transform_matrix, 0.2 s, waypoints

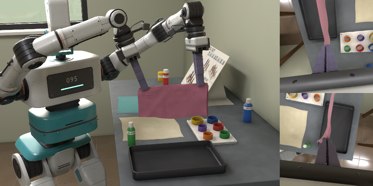R 446 131 286, 18 30 -94, 86 -51 0, 3. L 551 310 286, 18 0 -98, -84 51 -15, 2. Base. Camera 1357 -613 654, -74 59 -32, 63 78 -2
right matrix: 0.477 0.861 0.176 0.446 0.808 -0.508 0.297 0.131 0.345 0.000 -0.938 0.286; gripper: 0.003
left matrix: -0.506 -0.844 0.177 0.551 -0.858 0.514 -0.004 0.310 -0.088 -0.154 -0.984 0.286; gripper: 0.002
base: 0.000 0.000 0.000

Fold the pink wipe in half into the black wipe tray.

right matrix: 0.477 0.862 0.172 0.442 0.811 -0.507 0.293 0.121 0.340 -0.001 -0.941 0.219; gripper: 0.004
left matrix: -0.499 -0.849 0.175 0.553 -0.862 0.507 0.005 0.298 -0.093 -0.148 -0.985 0.219; gripper: 0.000
